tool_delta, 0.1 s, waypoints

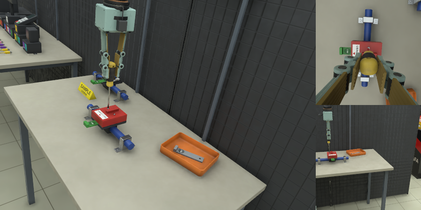R -124 379 941, 0 100 0, 81 0 58, 32. Base. Camera 651, 7 47 88, 99 -16 0

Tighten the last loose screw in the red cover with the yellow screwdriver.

R500500503500500495491 B500500500
